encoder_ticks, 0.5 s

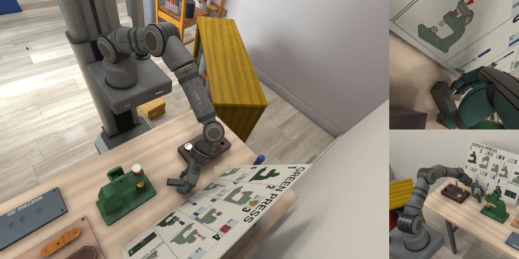R joints -18 55 -14 74 -44 54 68, 581 -49 17, -31 -37 -88, 77 -64 0, 33, tips 13 17 105, 20 62 105, 5 62 105. Torso joints 468. Base. Camera 764 -235 672, -41 44 -80, 61 78 12
1842,2675,1891,2893,1551,2662,2821,33,13,17,105,20,62,105,5,62,105,468,0,0,2048

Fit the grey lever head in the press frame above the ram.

1842,2675,1891,2893,1551,2662,2822,16,13,25,105,20,54,105,5,52,105,468,0,0,2048
